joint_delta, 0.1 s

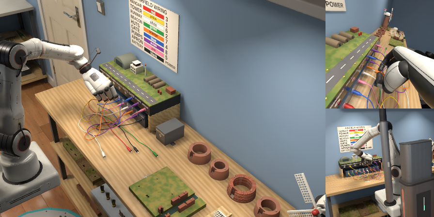R joints -30 11 109 -71 86 122, 592 130 119, 36 -7 -93, 0 -100 7, 0, tips 25 52 155, 26 77 157, 9 64 89, -15 61 79, -32 60 72. Torso joints 408. Base. Camera -134 -1266 1181, 48 65 -59, 80 -60 0

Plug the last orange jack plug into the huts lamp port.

R500500500500499501501t501504498i501496498m500500501r500500500l501500500 B500500500
